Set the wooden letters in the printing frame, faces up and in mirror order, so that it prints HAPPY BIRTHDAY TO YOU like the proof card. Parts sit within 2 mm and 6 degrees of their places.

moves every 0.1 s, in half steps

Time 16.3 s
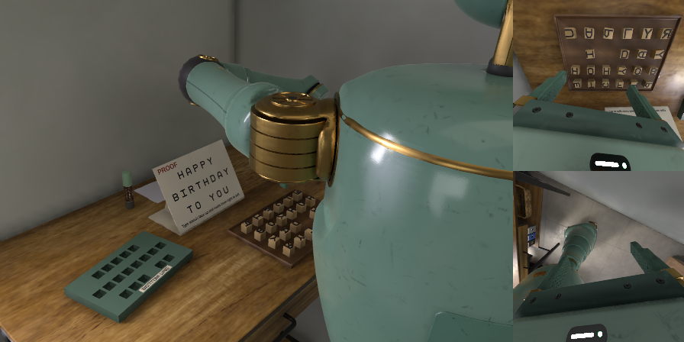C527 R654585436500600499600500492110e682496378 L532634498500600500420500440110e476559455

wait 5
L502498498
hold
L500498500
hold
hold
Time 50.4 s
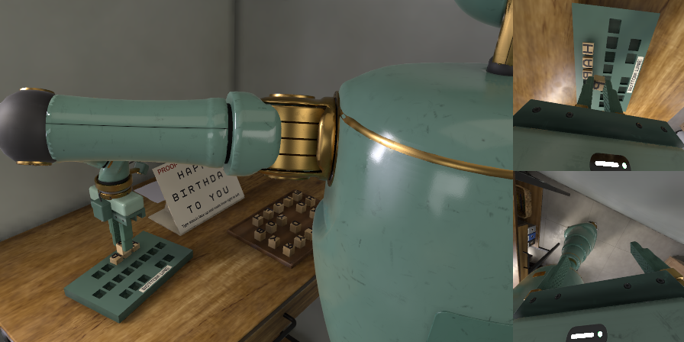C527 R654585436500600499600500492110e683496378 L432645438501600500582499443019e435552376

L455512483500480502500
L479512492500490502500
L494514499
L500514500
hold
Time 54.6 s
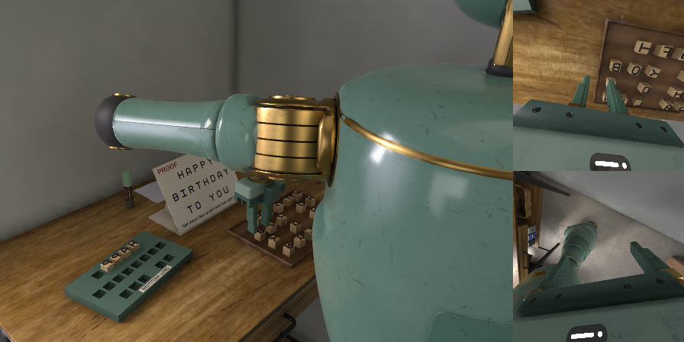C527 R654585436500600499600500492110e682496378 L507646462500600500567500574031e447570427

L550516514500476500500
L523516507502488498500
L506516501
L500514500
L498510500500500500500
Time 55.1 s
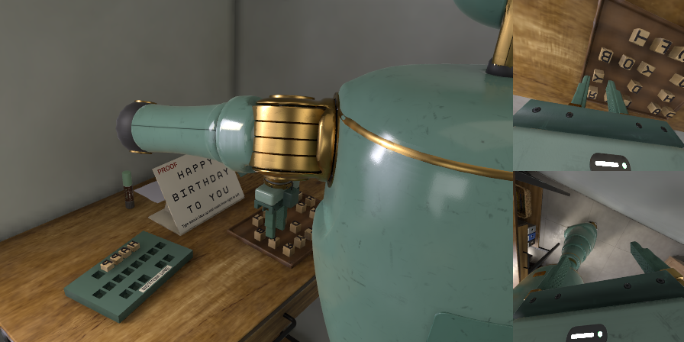C527 R654585436500600499600500492110e682496378 L515651464500600500558500581031e452574433

hold
hold
hold
hold
hold
L500512500
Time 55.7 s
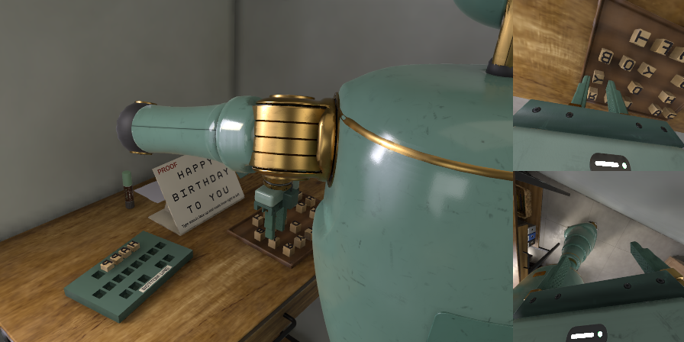C527 R654585436500600499600500492110e682496378 L514651464500600500558500581031e452575433

L498524502
L496526501
L498522500
L500512498
L500504498500500500469
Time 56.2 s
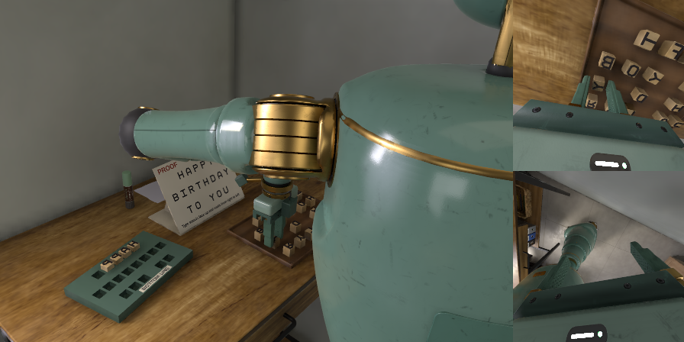C527 R654585436500600499600500492110e682496378 L514657464500600500558500581031e453577433

hold
L500500500
hold
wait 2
L500478500
L498458498
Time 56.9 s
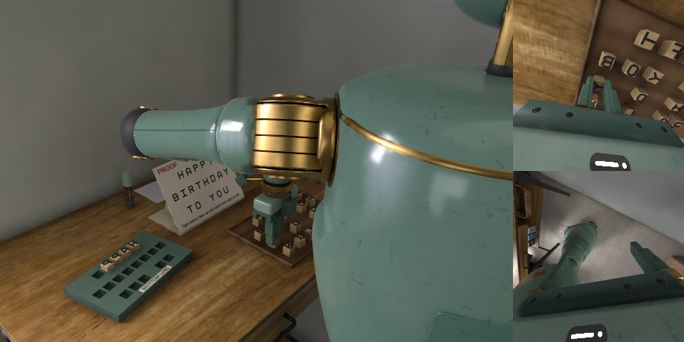C527 R654585436500600499600500492110e682496378 L514655464500600500558500581019e453577433

L489452494500504500500
L476454489500512500500
L445460479500526500500
L418468469498538500500
L402476462498544500500
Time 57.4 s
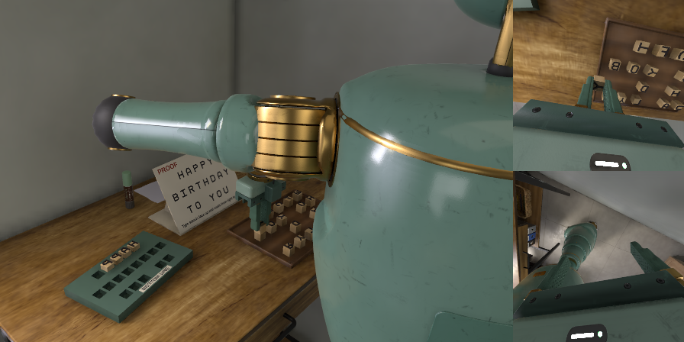C527 R654585436500600499600500492110e682496378 L503644460500600500572499570019e444568422

L396486459500546502500
L394494460500548502500
L394498460500550502500
L394500460500550500500
L394500458500548500500
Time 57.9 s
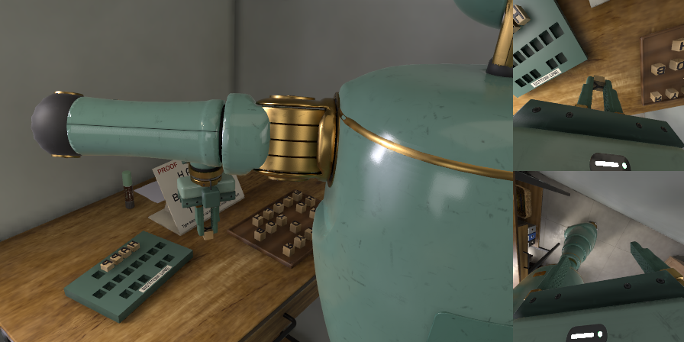C527 R654585436500600499600500492110e682496378 L474642449500600500595500531019e434559395

L394500460500548500500e495474415
L394502460500550500500e501480425
L394504460500550502500e504480438
L394506460500550502500e506480450
L393510462500550500500e506484460
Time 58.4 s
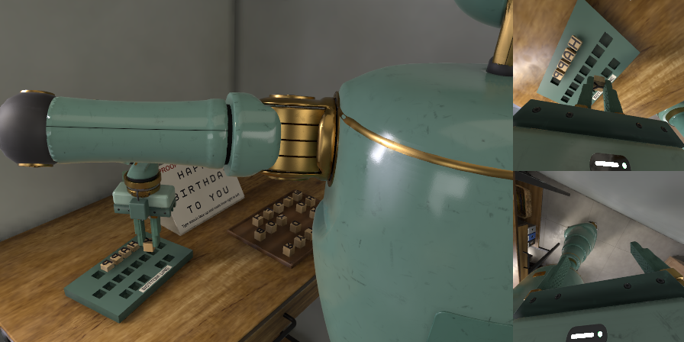C527 R654585436500600499600500492110e683496378 L445643438500600500599500486019e435553376

L397512463500548500500e506490471
L411512466502542502500
L428512473502534502500
L455512483500522500500
L479512492500510500500
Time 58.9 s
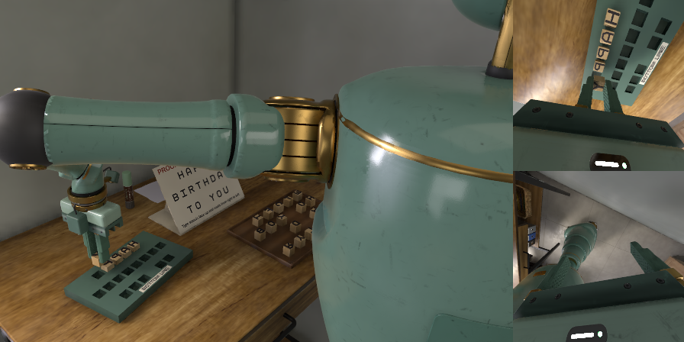C527 R654585436500600500600500492110e682497378 L423646430501600500588500453019e436551371

L492512498500504502500
L498512500
L502508500
L502504500
hold
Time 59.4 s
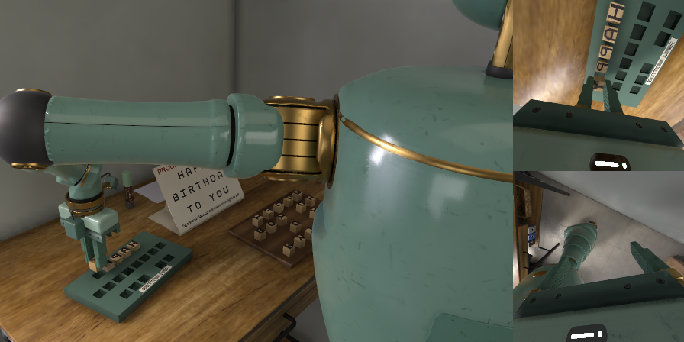C527 R654585436500600499600500492110e682497378 L422649430500600500588500452019e435552373

hold
L500508500
L500516498
L502518498
L500516500
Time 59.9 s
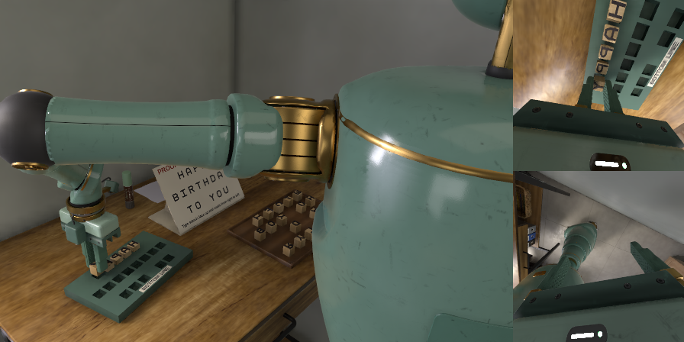C527 R654585436500600499600500492110e682497378 L422652430500600500588500452019e435552374

L500514500
L500512500
hold
hold
hold
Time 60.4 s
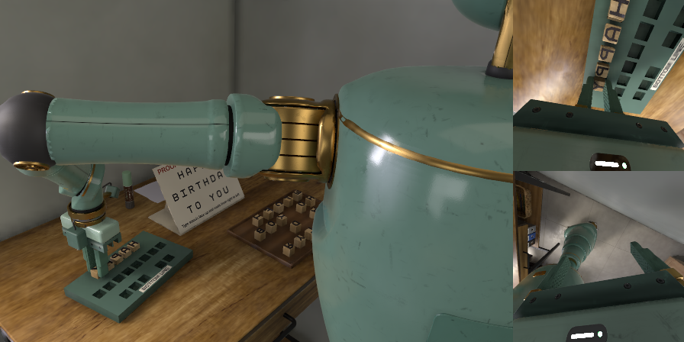C527 R654585436500600499600500492110e682497378 L422654430500600500588500452019e435553375

hold
L500504500
L500508500500500500515
L500506500500500500512
hold
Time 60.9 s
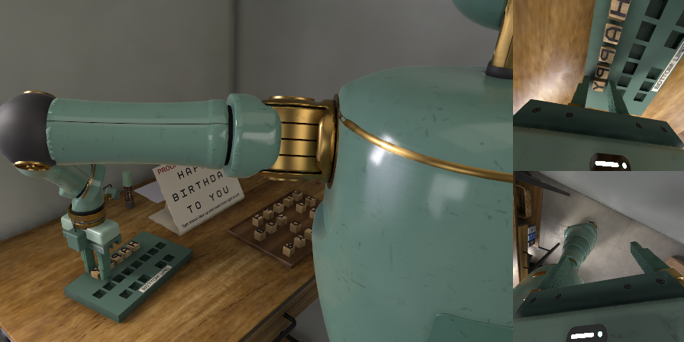C527 R654585436500600499600500492110e682497378 L422655430500600500588500452031e435553376

hold
hold
hold
hold
L500482500
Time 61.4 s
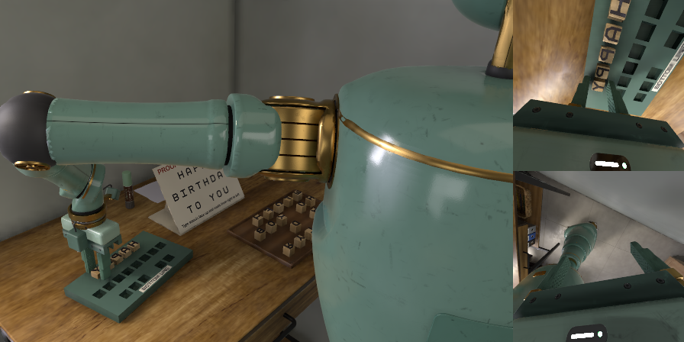C527 R654585436500600499600500492110e682497378 L422655430500600500588500452031e435553376

L502464500
L511456504
L526460511500502500500e503494486
L556466528500504500500e500500500
L585472544500506500500e496506518
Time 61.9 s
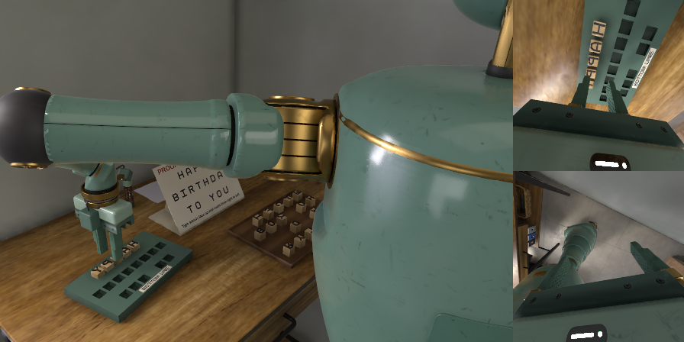C527 R654585436500600500600500492110e682497378 L431645434500600500587500450031e435551373

L602480551498508500500e493512533
L609486555500508500500
L612492553500508500500
L612496553500510500500
L611500555500510500500
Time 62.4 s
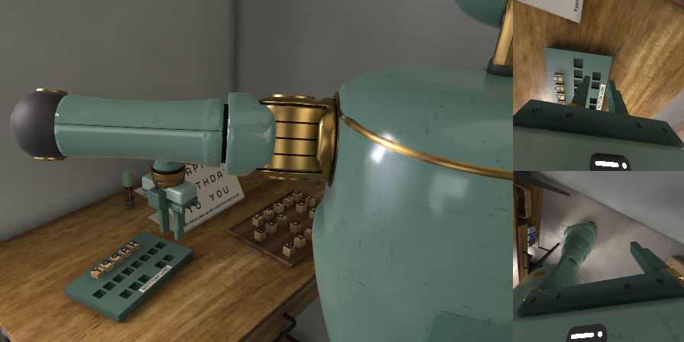C527 R654585436500600499600500492110e682496378 L461642449499600500582501443031e434556387

L611502555500508498500
L611504555500508498500
L609508555500510500500
L611512555500510500500
L610514553500508500500e546532605
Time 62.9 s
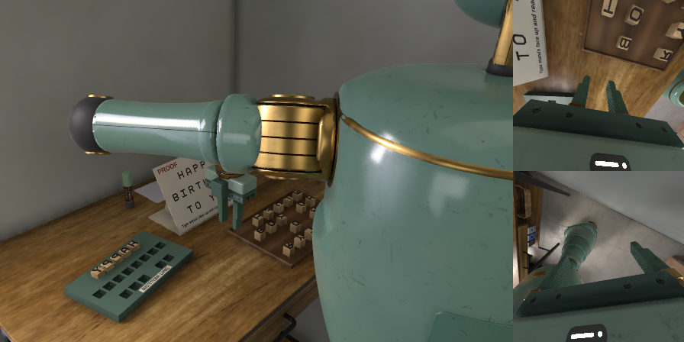C527 R654585436500600499600500492110e682496378 L492645464500600500577500436031e440566414

L594514548500506500500e549526591
L576516538502506498500e545520570
L547518522e531518541
L520516510
L506516501
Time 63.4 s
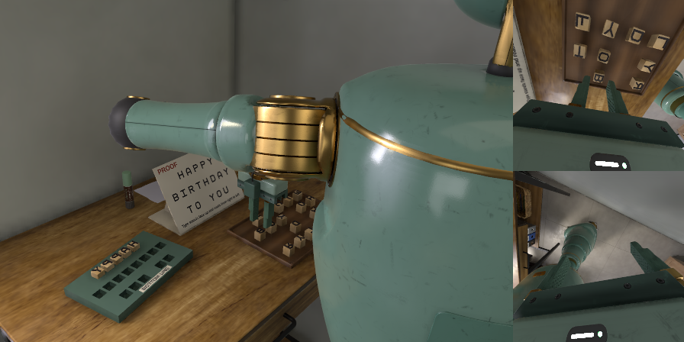C527 R654585436500600499600500492110e682496378 L506650471500600500575500434031e450572431

L500514500500500500500
L498508500
hold
hold
hold
hold
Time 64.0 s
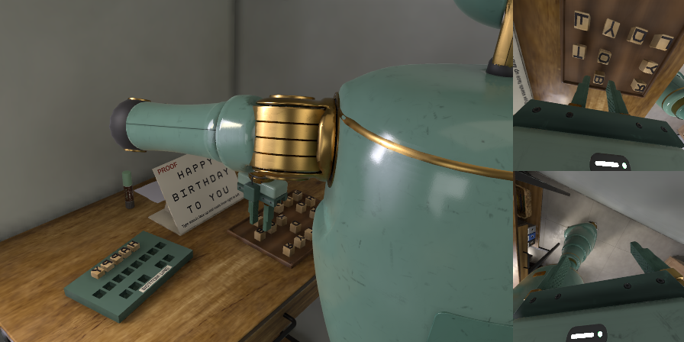C527 R654585436500600499600500492110e682496378 L506651471500600500575500434031e450573431

L500512500
L502524498500498500500
L502526498
L500522500
L498512500
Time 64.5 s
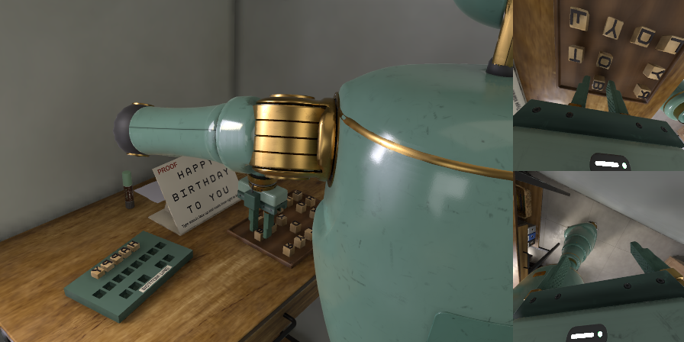C527 R654585436500600499600500492110e682496378 L506657471500600500576500435031e451575432

L498504498500500500469
hold
hold
hold
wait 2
L500478500
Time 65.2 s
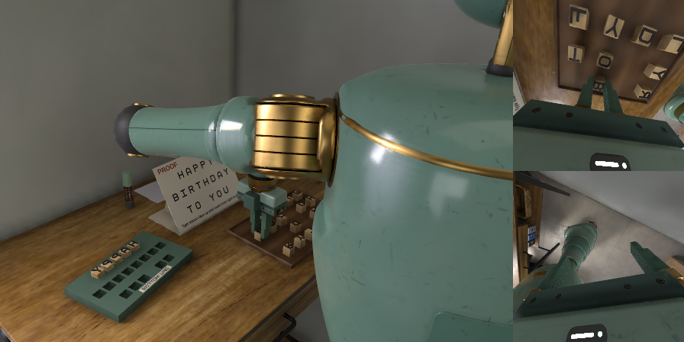C527 R654585436500600499600500492110e682496378 L506657471500600500576500435019e451575431

L498456500
L491450496500498500500
L477456491
L446462485500494500500
L417468477500490500500
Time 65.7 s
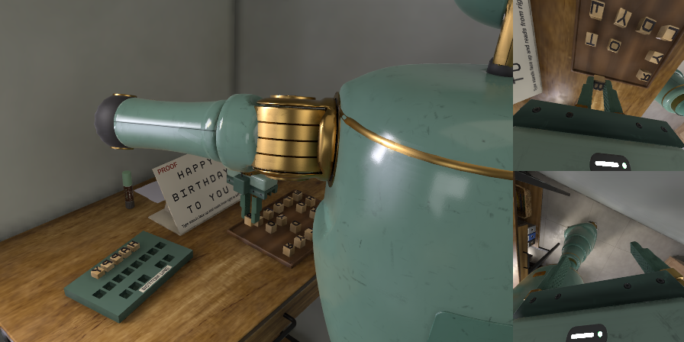C527 R654585436500600499600500492110e682496378 L498645469500600501578500437019e446569426

L400476472498490500500
L396486471498490500500
L396498471500488500500
L393506472500488500500
L393510472500488500500
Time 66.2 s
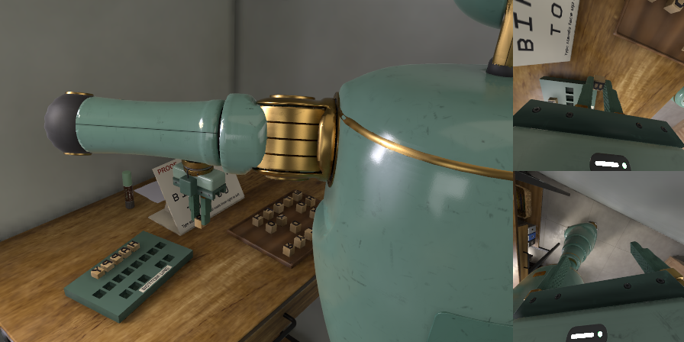C527 R654585436500600499600500492110e682496378 L469643461501600500584499446019e436562404

L395510473500490500500
L409512474500490502500
L427512479500492502500
L455514489
L478512496500498500500
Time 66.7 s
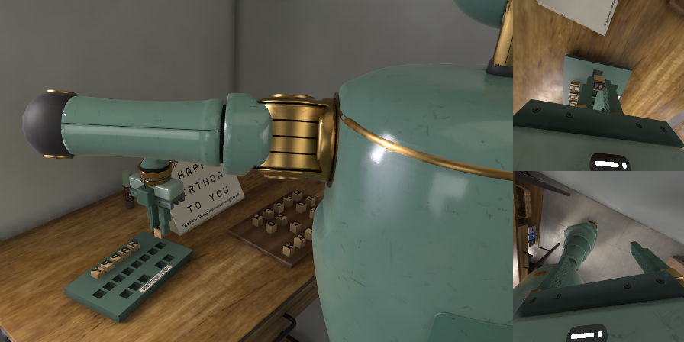C527 R654585436500600499600500492110e682496378 L450647456500600500587500451019e434558393

L494514499
L500514500
hold
hold
hold
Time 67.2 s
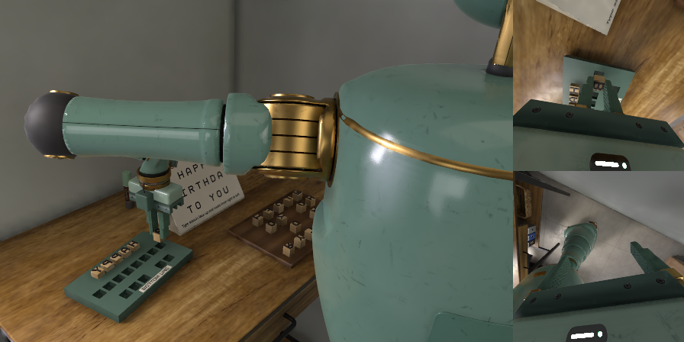C527 R654585436500600499600500492110e682496378 L449649456500600500588500452019e434559394

L500510500
L500520502498500502500
L500520502
L500516500500500500500
L500514498
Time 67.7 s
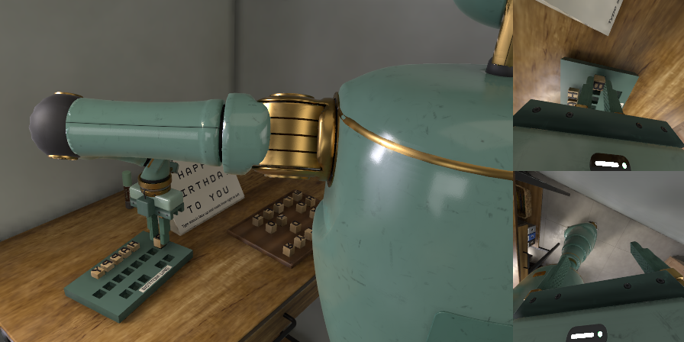C527 R654585436500600499600500492110e682496378 L449653456500600499588500452019e435560397

L500512498
L500510500
hold
hold
hold
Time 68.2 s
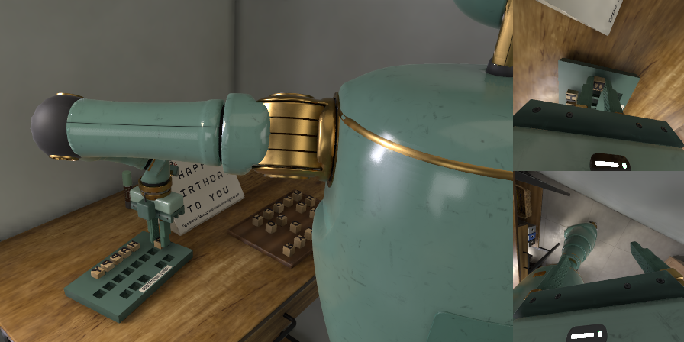C527 R654585436500600499600500492110e682496378 L449655456500600499588500452019e435561397

L500502500
L500508500500500500514
L500506500500500500512
L500502500
hold
hold
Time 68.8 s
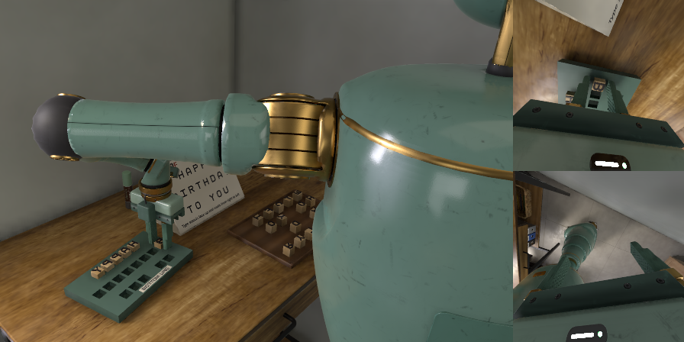C527 R654585436500600499600500492110e682496378 L449656456500600499588500452031e435561398

hold
L500480500
L502462500502500500500
L511456504502496500500
L525460509500488500500
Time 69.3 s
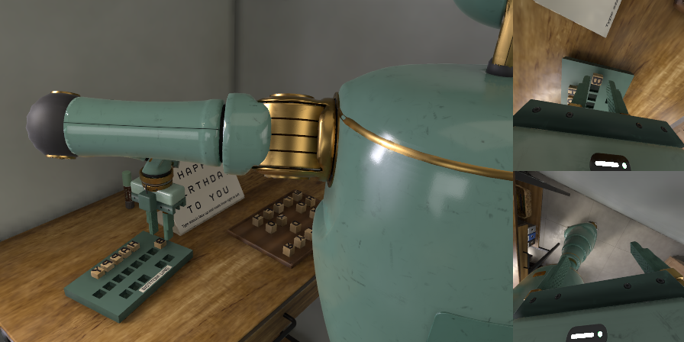C527 R654585436500600499600500492110e682496378 L451648457500600500589500454031e434559395

L554464523500474500500
L583470535500462500500
L600478542500456500500
L605486546500452500500e519520577
L607492546500450500500
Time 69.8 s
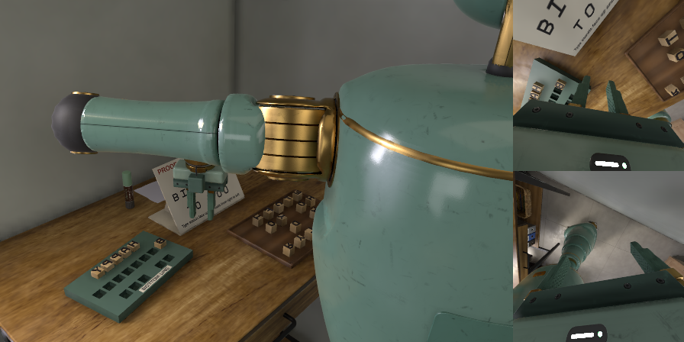C527 R654585436500600499600500492110e682496378 L475642467499600500600501491031e437563407

L607496548500450498500
L607500546498452498500
L607500546500452500500
L607500546500450500500
L607500546500450500500
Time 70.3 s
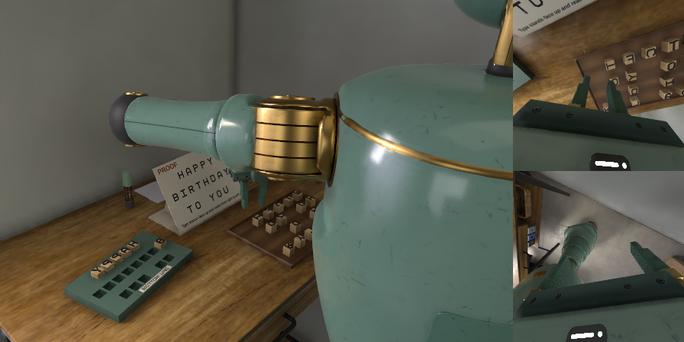C527 R654585436500600499600500492110e682496378 L504642480500600499593500536031e450570431

L607504544500450500500
L609508546502452498500
L609512546502452498500
L605514546502452500500
L590516539500458500500
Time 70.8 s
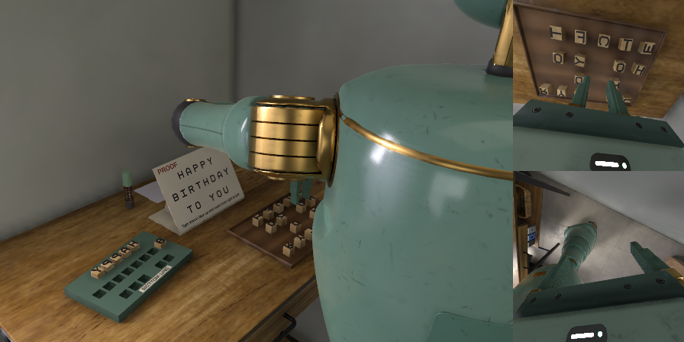C527 R654585436500600499600500492110e682496378 L533646492499600499568501573031e473578450

L573516531502466498500
L545516519502478498500
L518518510
L503518505502498500500
L500514500
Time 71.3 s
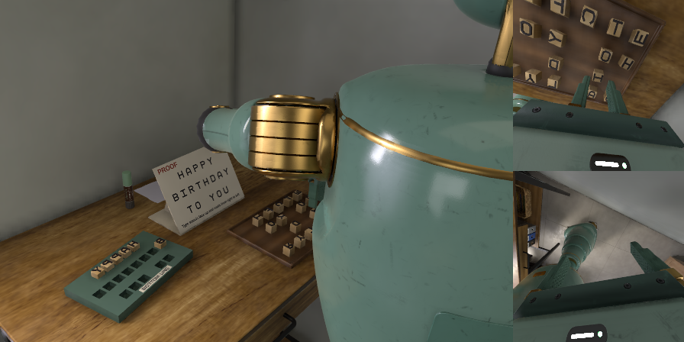C527 R654585436500600499600500492110e682496378 L542650496500600500557500582031e484583454

L498508500
hold
hold
hold
hold
L498512500
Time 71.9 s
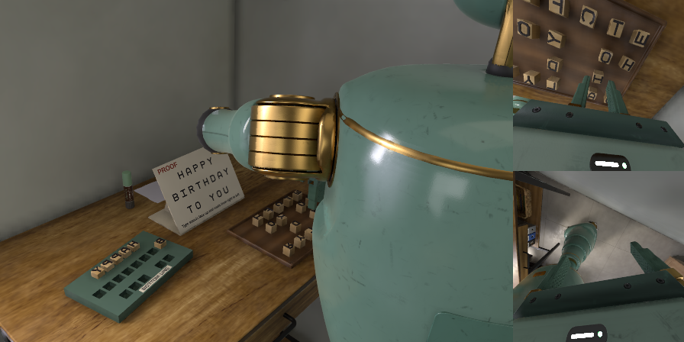C527 R654585436500600499600500492110e682496378 L542651496500600500557500582031e484583454

L498524500500502500500
L498528498
L498522500
L500512500
L500504498500500500469
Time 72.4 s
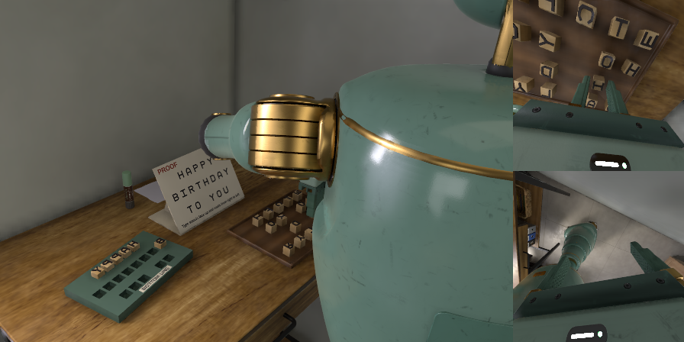C527 R654585436500600499600500492110e682496378 L541657496500600500558500581030e485586453

hold
hold
hold
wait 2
L500478500
L498456500
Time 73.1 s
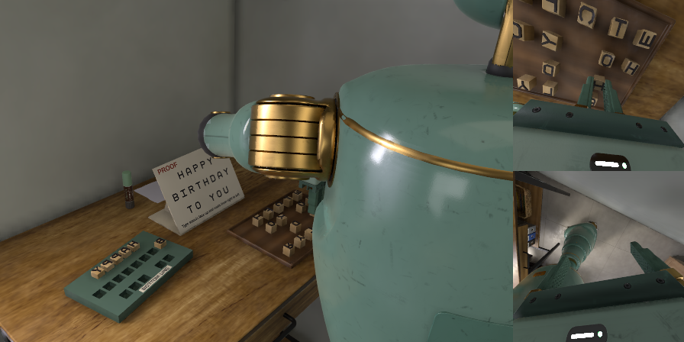C527 R654585436500600499600500492110e682496378 L541654496500600500558500581019e485585453

L489450494500504500500
L474456487498512500500
L442460472498526500500
L415466458500538500500
L396476449500544500500
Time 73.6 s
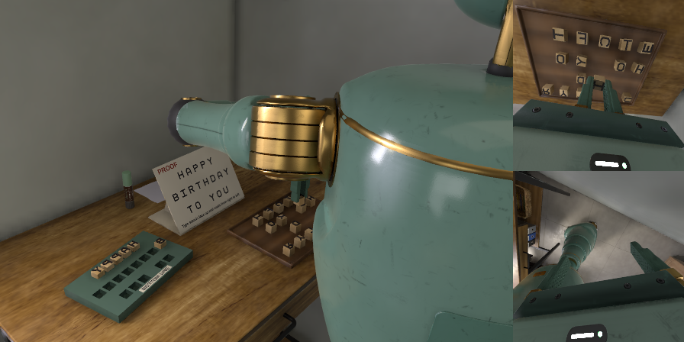C527 R654585436500600499600500492110e682496378 L530644491500600501572499570019e471577449

L389486445498548500500
L389494445498550502500
L389498445498550502500
L389500445498548500500
L389502445500548500500
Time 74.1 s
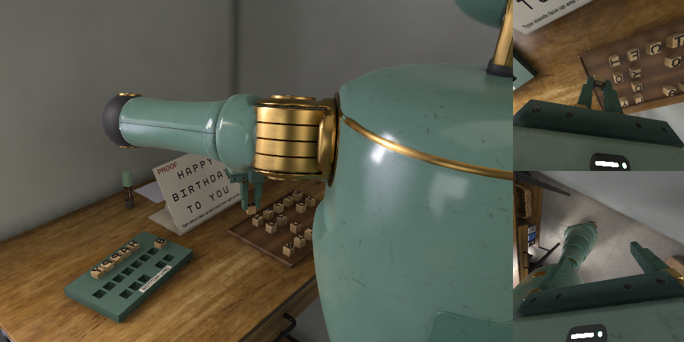C527 R654585436500600499600500492110e682496378 L497642475501600500596499527019e448570428

L389502445500550500500
L389502445500550502500
L389504445500548502500
L390506447500548500500
L390510447498548500500
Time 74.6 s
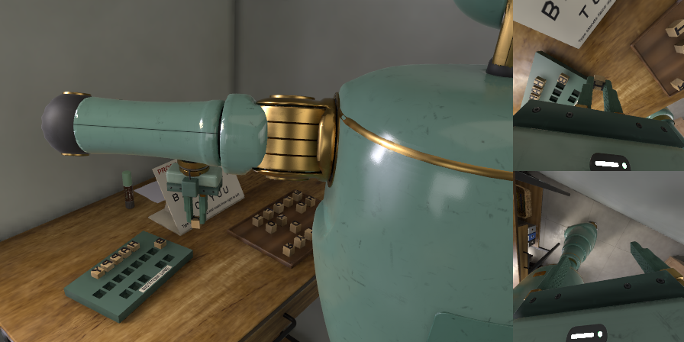C527 R654585436500600499600500492110e682496378 L467643460501600500598500481019e436561403

L392512448498548502500
L405512454500542502500
L426514465500534500500
L453512478500520500500
L478512489500510500500
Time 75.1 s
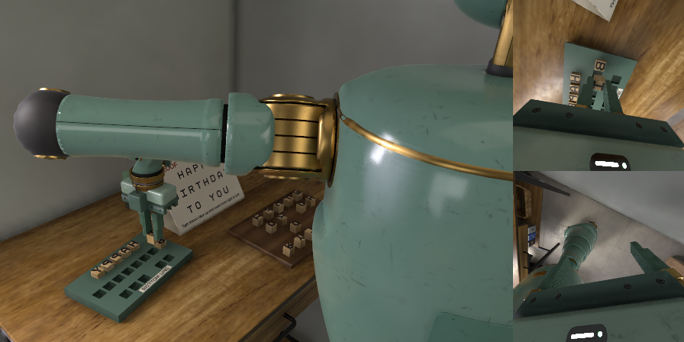C527 R654585436500600499600500492110e682496378 L447646451500600500588500453019e434556389

L495514497
L500514500
L500508500
hold
hold
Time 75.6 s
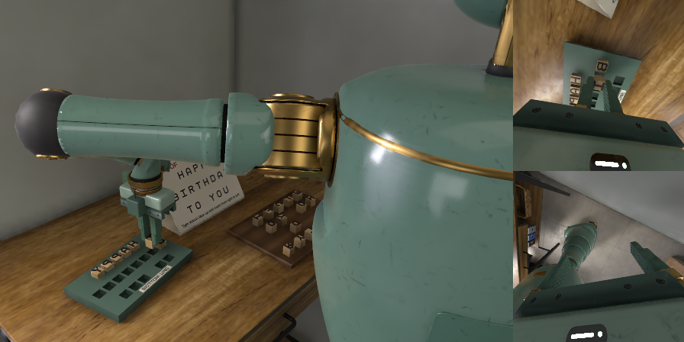C527 R654585436500600499600500492110e682496378 L446649451500600500588500452019e434557390

L502508498502500500500
L502518498
L500518498
L500514500
L500514500
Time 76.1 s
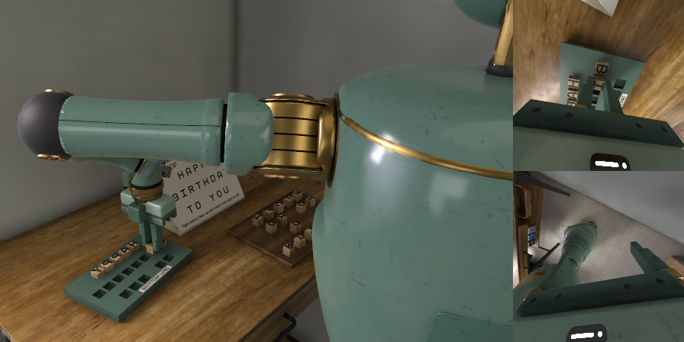C527 R654585436500600499600500492110e682496378 L446653450500600500588500452019e434557391

L500512500
hold
L500502500
hold
hold
L500504500
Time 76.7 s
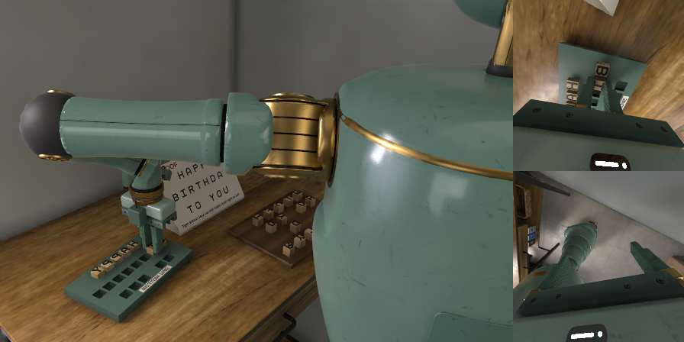C527 R654585436500600499600500492110e682496378 L446654450500600500588500452019e434558392

L500508500500500500515
L500506500500500500512
hold
hold
hold
hold
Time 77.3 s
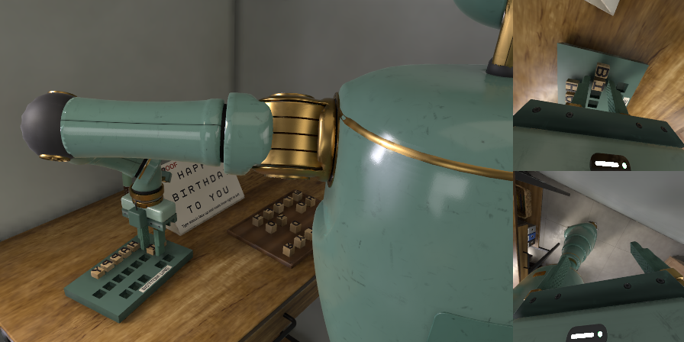C527 R654585436500600499600500492110e682496378 L446656450500600500588500452031e434558392

L500480498
L502462498
L512458500500502500500
L528462502
L558466506498504500500
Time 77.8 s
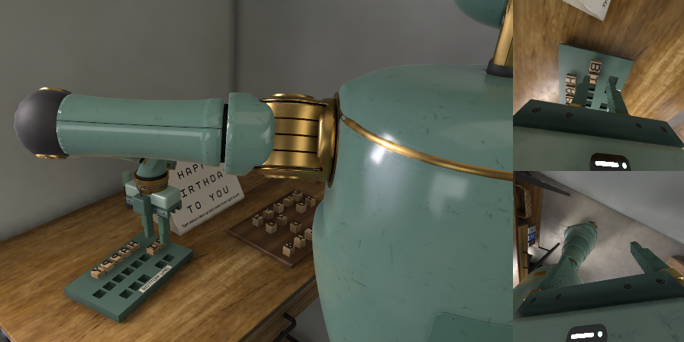C527 R654585436500600499600500492110e682496378 L451646451500600500587500451031e434556389

L590470508498508500500
L610478510500510500500
L616486511500508500500
L618494510500508500500
L618500510500510500500e518530581
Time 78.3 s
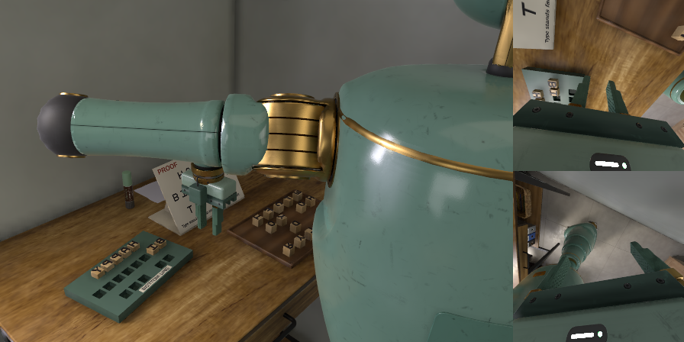C527 R654585436500600499600500492110e682496378 L481643453500600500583500444031e435561400

L618504511500510500500
L618508513500508500500
L618514510500508500500
L616514509500510500500
L602516508500508498500
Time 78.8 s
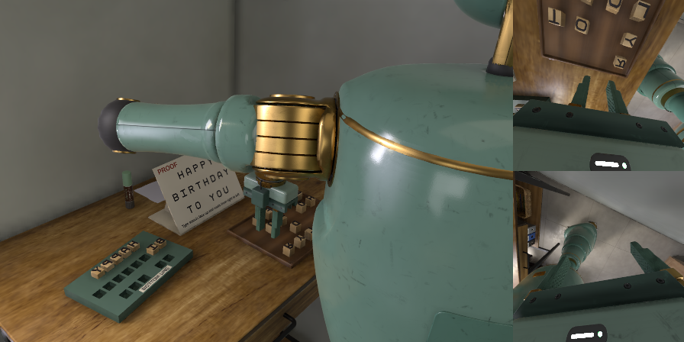C527 R654585436500600499600500492110e682496378 L510645456499600500578501438031e447571426

L580516506500506498500
L550516504
L522516500
L506516501
L500514500
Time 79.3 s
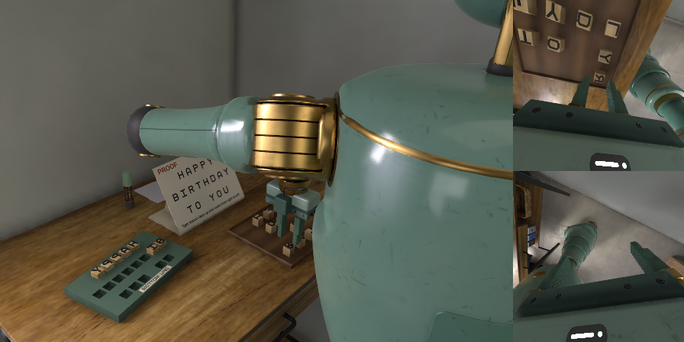C527 R654585436500600499600500492110e682496378 L522650457500600500577500436031e455577436

L500508500500502500500
hold
hold
hold
L500466508500500500540
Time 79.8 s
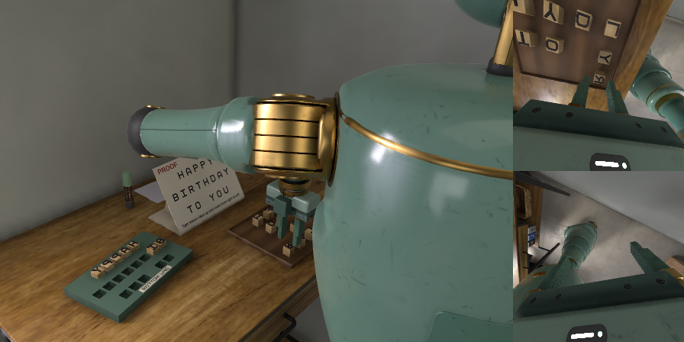C527 R654585436500600499600500492110e682496378 L522650457500600500576500435031e456578436

L502436521500500500540
L503430544500500500540
L507440565500500500539e515464527
L509452579
L510466584
